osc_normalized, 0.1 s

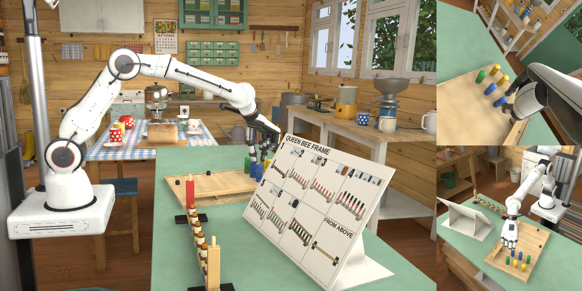R 765 117 110, -1 -1 -100, 84 55 -1, 10, tips 21 44 176, 22 90 178, 9 62 106, -14 57 94, -30 56 84. Base. Camera 386 -1229 486, 15 96 -23, 99 -15 1

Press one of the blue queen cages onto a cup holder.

[0.000, 0.002, -0.001, 0.000, 0.000, 0.000, 0.85, 0.000, 0.000, 0.000, 0.000, 0.000, 0.000, 0.000, 0.000, 0.000, 0.000, 0.000, 0.000, 0.000, 0.000, 0.000, 0.000, 0.000, 0.000]
